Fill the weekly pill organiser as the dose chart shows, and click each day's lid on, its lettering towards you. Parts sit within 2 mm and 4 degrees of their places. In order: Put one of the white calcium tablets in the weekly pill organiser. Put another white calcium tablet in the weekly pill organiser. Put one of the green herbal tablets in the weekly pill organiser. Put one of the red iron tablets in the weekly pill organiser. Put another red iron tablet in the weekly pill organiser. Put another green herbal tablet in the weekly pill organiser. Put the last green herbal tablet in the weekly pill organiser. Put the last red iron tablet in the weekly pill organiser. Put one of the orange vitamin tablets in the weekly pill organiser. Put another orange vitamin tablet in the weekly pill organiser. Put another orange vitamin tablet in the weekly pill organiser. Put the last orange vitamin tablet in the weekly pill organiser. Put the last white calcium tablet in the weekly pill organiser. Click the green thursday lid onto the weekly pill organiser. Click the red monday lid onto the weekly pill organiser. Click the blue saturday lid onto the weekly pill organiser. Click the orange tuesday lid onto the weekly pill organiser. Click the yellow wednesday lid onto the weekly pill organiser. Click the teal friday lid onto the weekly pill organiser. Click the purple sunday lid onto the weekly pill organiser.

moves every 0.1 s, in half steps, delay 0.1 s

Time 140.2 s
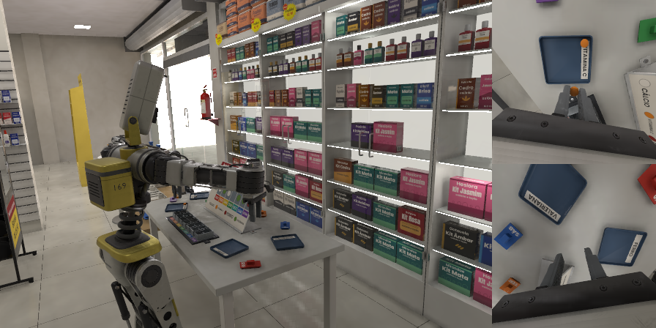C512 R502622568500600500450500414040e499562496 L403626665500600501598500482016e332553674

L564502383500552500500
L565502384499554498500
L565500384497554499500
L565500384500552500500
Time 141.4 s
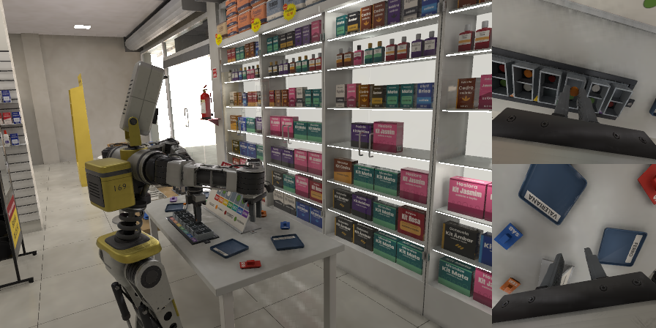C512 R502622568500600500450500414040e499562496 L438634601500600500550500413016e400558659

L501510502
hold
hold
hold
hold
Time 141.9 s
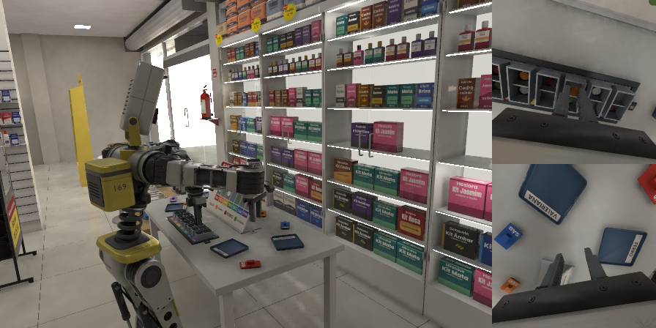C512 R502622568500600500450500414040e499562496 L438636601500600500550500413016e400559659

hold
L501502502
hold
L500502500500500500534
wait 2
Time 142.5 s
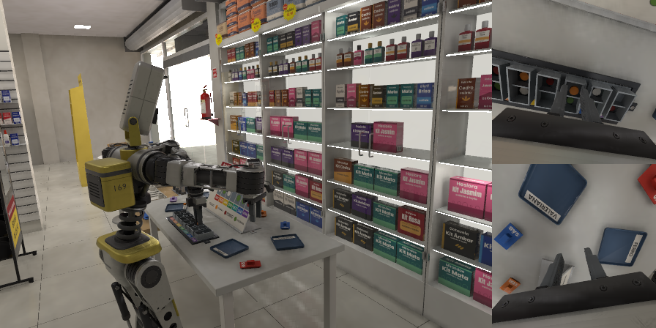C512 R502622568500600500450500414040e499562496 L438636602500600500550500413040e400560659

hold
L500496500
L500478500
L500464500
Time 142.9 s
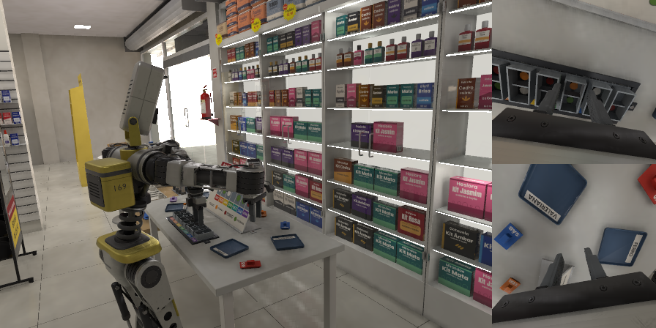C512 R502622568500600500450500414040e499562496 L438636602500600500550500413050e400560659

L498472501
hold
hold
hold
